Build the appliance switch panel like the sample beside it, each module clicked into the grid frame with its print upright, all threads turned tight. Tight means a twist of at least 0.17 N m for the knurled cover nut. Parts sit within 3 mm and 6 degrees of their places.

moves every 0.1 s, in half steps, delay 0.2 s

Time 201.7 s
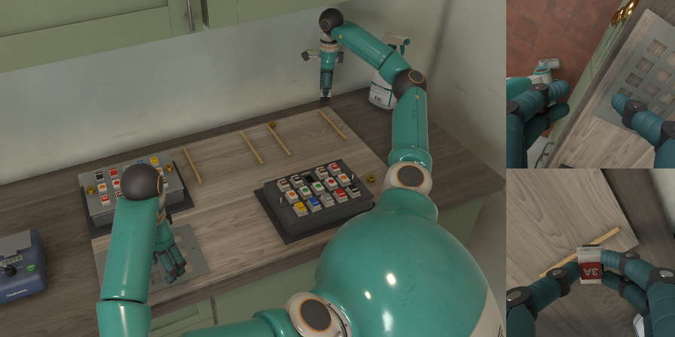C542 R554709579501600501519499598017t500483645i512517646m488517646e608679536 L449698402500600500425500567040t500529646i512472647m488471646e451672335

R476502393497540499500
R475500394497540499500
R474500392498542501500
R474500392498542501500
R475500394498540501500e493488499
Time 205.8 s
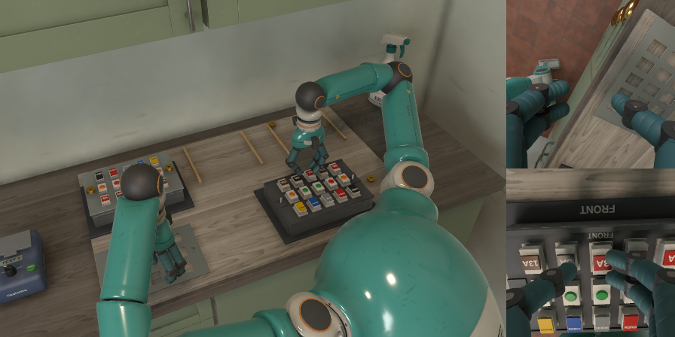C542 R530718495500600500592500540036t500473645i512526646m488526646e590670536 L449698402500600500425500567040t500529646i512472647m488471646e451672335

R505528502
R509538505500500500500t500499500i500502501m500502501
R509536505i500505502m500505502
Ri500506503m500507503
R498512501i500508504m500508504
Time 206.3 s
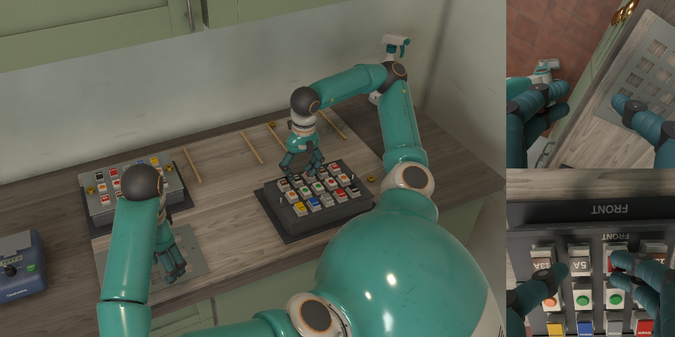C542 R529720494500600501592500540039t500469645i512525644m488525644e590671536 L449698402500600500425500567040t500529646i512472647m488471646e451672335

R495496498i500510505m500510505
R497482499i500510504m500510504
R500468500
R502452499i500499499m500499499
R502446499i500496498m500496498
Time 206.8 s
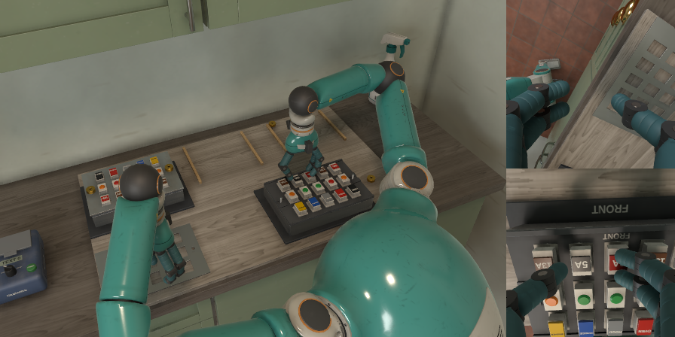C542 R528718494500600500592499540049t500469645i512534648m488534648e589670535 L448698403500600500425500567040t500529646i512472647m488471646e451672335

R500454500
R500468500e500484494
R500482500i500499500m500499500
hold
hold
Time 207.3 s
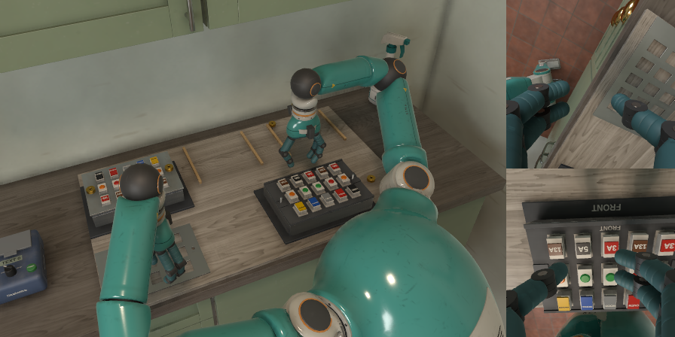C542 R529706494500600500592500540045t500469645i512531646m488531646e589666534 L449698402500600500425500567040t500529646i512472647m488471646e451672335

hold
Lt500501500i500499500
Lt500507502i500493502m500494502
Lt500522504i500479504m500479504
Lt500535502i500466502m500469502
Lt500538498i500466499m500462498
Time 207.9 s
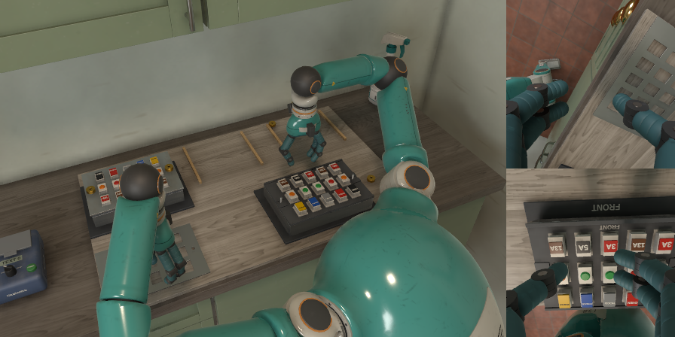C542 R529706494500600500592500540045t500469645i512531647m488531646e589666534 L449698402500600500425500567055t500537648i512464649m488465649e451672335

Li500473496
Lt500514496m500484497
hold
Lt500502499
hold
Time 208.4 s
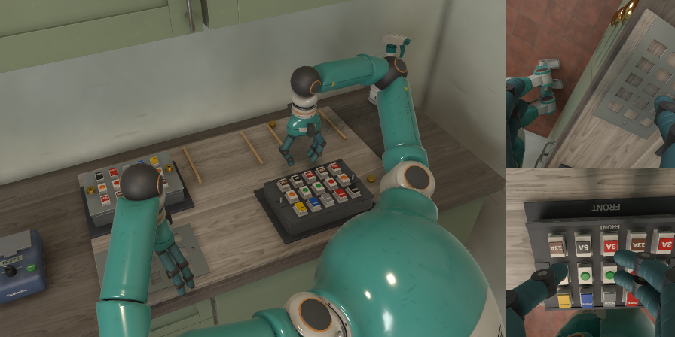C542 R529706494500600500592500540045t500469645i512531647m488531646e589666534 L449698402500600500425500567126t500575646i512427647m488427647e451672335

Rt500493502i500506502m500506502
Rt500479504i500520503m500520503
Rt500467503i500534502m500532502
Rt500464498i500535498m500532499 Lt500499500
Ri500525497m500525497
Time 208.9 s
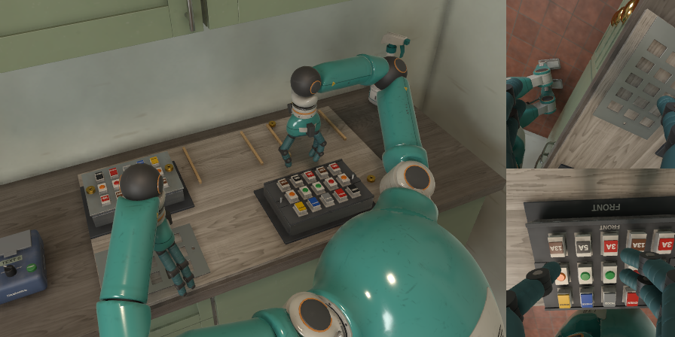C542 R529706494500600500592500540081t500450649i512549650m488548650e589666534 L449698402500600500425500567126t500576645i512426647m488426647e451672335

Ri500513497m500515497
hold
Rt500498499
R497500499500498500500t500504500i500497500m500496500 L496500501500502500500t500495500i500504500m500504500
R483500490500488500500t500512500i500488500m500488500 L482504509501512497500t500487500i500512500m500512500
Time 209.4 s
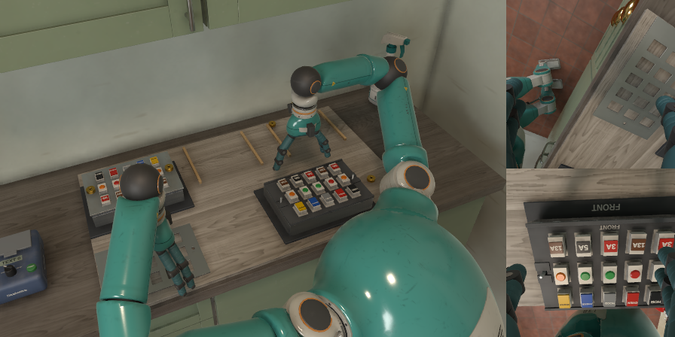C542 R529706494500600500592500540126t500426646i512574647m488574647e589666534 L449698402500600500425500567126t500575645i512426647m488426647e451672335

R465502477499476503500t500512500 L463510519501526497500
R445504464499458503500t500510499i500490499m500490499 L438516529502548495500t500490500i500510500m500511500
R430504455500442504500t500507499i500490499m500490499 L422520538506566493500t500493500i500510500m500511500
R422504450500430506500t500505500i500490500m500489500e415498482 L418522542508576493500t500495500i500511500m500511500
R420504446499422509500t500505500i500489500m500488500e415500476 L418520542510582492500t500495500i500511500m500511500
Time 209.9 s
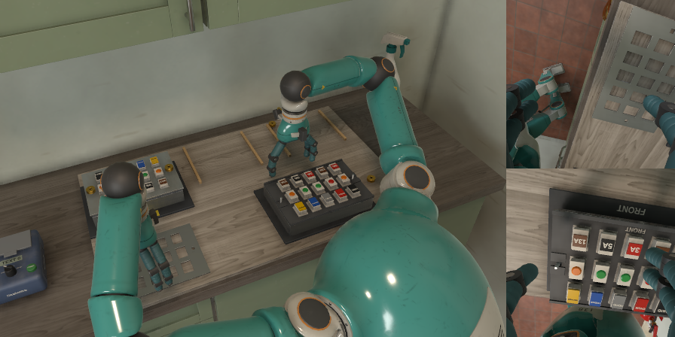C542 R517706487498600499575502566101t500440645i512558647m488558647e575666532 L436701408505600502452501588101t500560646i512441647m488442647e448674341

R421502448502420510500t500506500i500488499m500488498e417506475 L419518539512584493500t500494500i500511500m500511499e484508552
R424502451502420510500t500507500i500489495m500488494e422512473 L422520538515584494500t500493500i500511496m500511495e487500553
R429504451504418509500t500508500i500488490m500487488e428514471 L423520539517586495500t500492500i500511491m500512490e488500561
R431504452504418511500t500509499i500487485m500488486e432516469 L425524539518586497500t500492499i500513485m500513485e489502569
R433504456504420511500t500509496i500495493m500496494e435516468 L435542532519584499500t500491495i500509487m500507490e489516558
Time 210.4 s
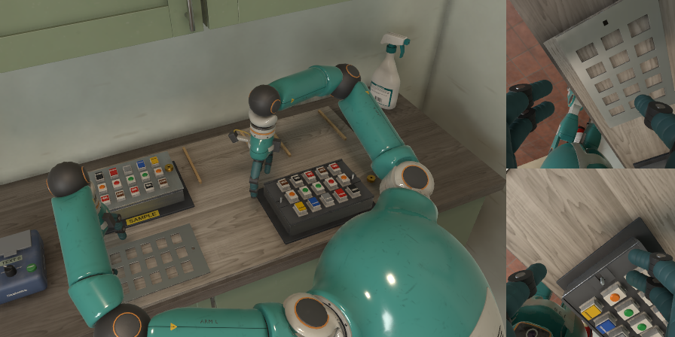C542 R496707472492600497509504600073t500449646i512540642m488539641e553668525 L415707419516599506528490596073t500550646i512460643m488460642e443676357

R433504456506418510500t500509492i500497493m500497495e438516464 L450562525521582498500t500491492i500503493m500503493
R432504454507418512500t500509489i500498497e441516461 L471580514521576498500t500491489i500501497m500501497
R432504454509420512500t500510490i500500499m500501500e445518460 L489584504519566499500t500490489i500499500m500499500
R432502454510420513500t500508498i500497499m500497498e447512454 L498566501515548500500t500491498i500504498m500503499
R430502455510418513500t500497502i500499499m500499499 L500546500511530500500t500503503i500501500m500501500
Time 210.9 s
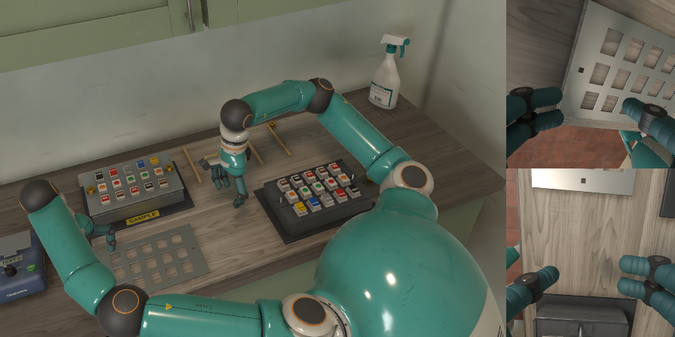C542 R479708461486599494443497582051t500463636i512532631m488531631e539671517 L404723425524597509580475555051t500537636i512468631m488469631e440682367

R428504454512418513500t500499499i500499499 L500524500504514500500t500501500
R429512453514420514500t500502497i500497499m500498499 Lt500498496i500502499m500502499
R438534458515420516500t500510494i500493498m500493498 Lt500491495i500507498m500506498
R451560470515424516500t500501498i500499500m500499500 Lt500499497i500500499m500499500
R472578485512432514500t500499498i500503501m500503501 Lt500501498i500497501
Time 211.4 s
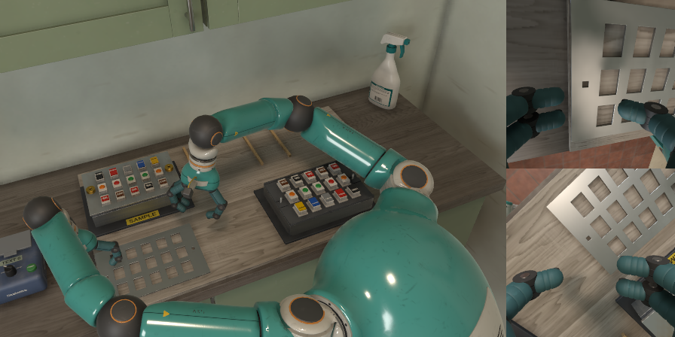C542 R460710448480598492404482519045t500467633i512530630m488530630e525675502 L404731425526596510589472537045t500532632i512470630m488470630e439688365

R491580495511442511500 Li500496501
R500564500509458507500
R502544499507472506500i500501500m500501500
R500522500
R500506500
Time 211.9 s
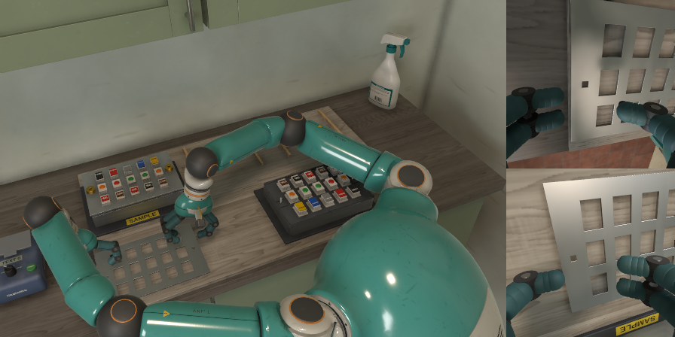C542 R455729445475596490410473466045t500468630i512531631m488531631e521686502 L404731425525596510589473537045t500532630i512470630m488469630e439688365

R501500502500500500500
hold
R501502502 L500504500
R507516506 L500520506
R513532510 L503536512502502499500
R510538509 L502542510
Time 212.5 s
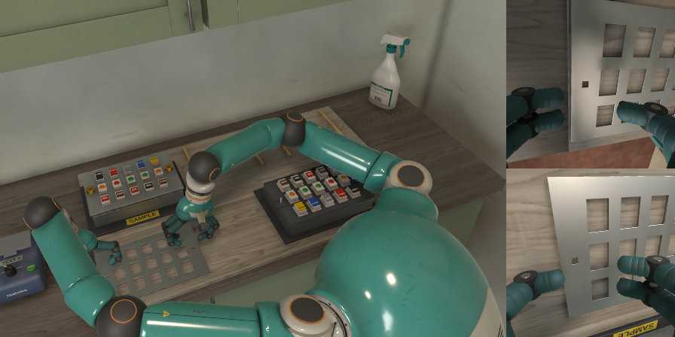C542 R455732445475596489411472463045t500468630i512531631m488531631e521689504 L404733425525596510589473537045t500532630i512469630m488469630e439688365

R506534504 L500538504
R502520499 L500524500501500502500
hold
hold
L500500500
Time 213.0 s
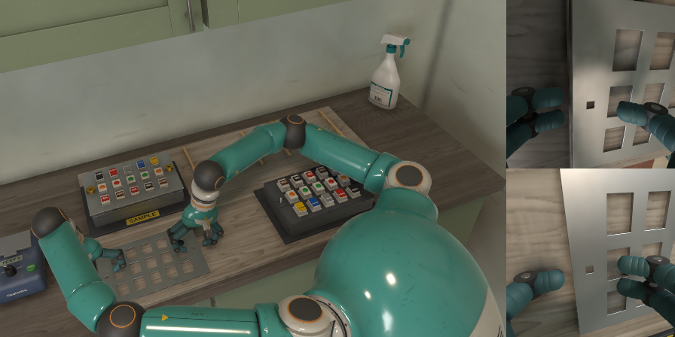C542 R457738446475596489411472463045t500468630i512531631m488531631e522693506 L404740426525596511589473536045t500532630i512469630m488469630e438692364

hold
R500502500
hold
R500502500
R500502500
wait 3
R495504498t500499499 L503500503
R490504496 L508500503
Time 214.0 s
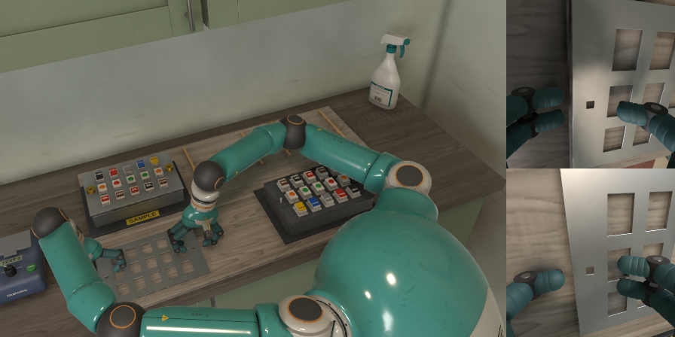C542 R457739446475596489411473463045t500468630i512531631m488531631e522693506 L404740426525596511589473536045t500532630i512469630m488469630e438692364

R487502494 L510500504
R485502495 L512500504
R485502495t500501500 L513500506
R487502494 L516502507
R490502496t500503501 L514502507m500503500
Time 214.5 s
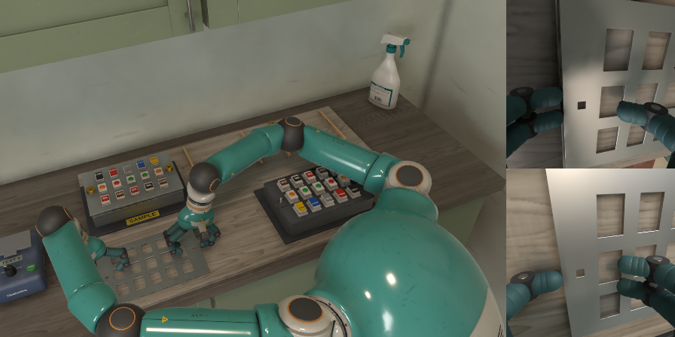C542 R454739445475596490411473463048t500466629i512531631m488531631e521693504 L406740427525596511589473537048t500532630i512467631m488467631e438692363

R490502496 L513504506i500505500
Li500507500m500507500
Rt500507500 Li500509499m500509499
Rt500508500 Li500510499m500510499
Rt500509500 Li500511499m500511499
R493502499t500510499 L511502506i500512499m500512498
R492486497t500510499 L513486506i500512498m500512498
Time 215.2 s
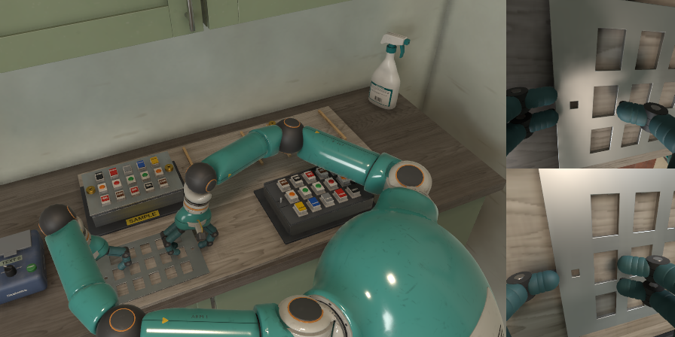C542 R453739445476597490411474462050t500464630i512531631m488531631e520693502 L407740428524596511589474537051t500532630i512464631m488464631e438691362

R492466497t500511499 L514468507i500513498m500513497
R492446497t500512497 L514448507i500514497m500514497
R492434497t500514496 L514438507i500513496m500513496
R491430495t500516495 L511436506i500513496m500513496
R491432495t500517495 L512436508i500514496m500514496
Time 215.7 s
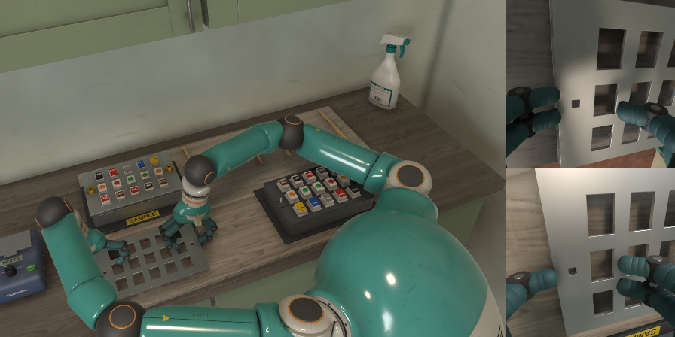C542 R453730445476597490411474462053t500461633i512531631m488531631e520688501 L407730427524596511589473537048t500532630i512466632m488466632e439688363

R491432495t500518494 L512436508i500513496m500513496
R492434497t500519494 L512438508503504497500i500514496m500514496
R491442495t500520493 L512446508i500514495
R491456495t500521493 L512460508m500513496
R491474495t500522493 L513476510
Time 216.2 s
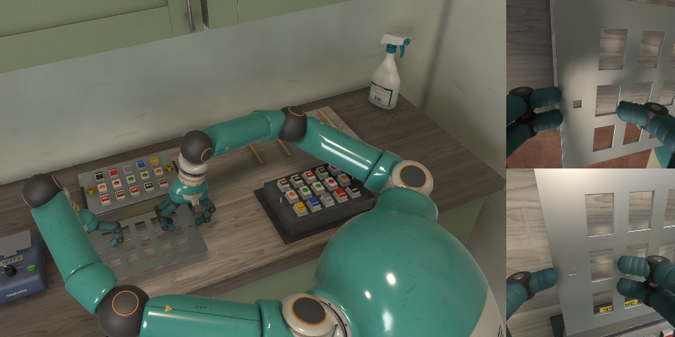C542 R453714445476597490411474462052t500461633i512531631m488531631e521679498 L407714427525596512589472537047t500532630i512468631m488468631e440682368

Lm500513496
Rt500522492
hold
B500500499
B500501492
Li500514496 B501504479
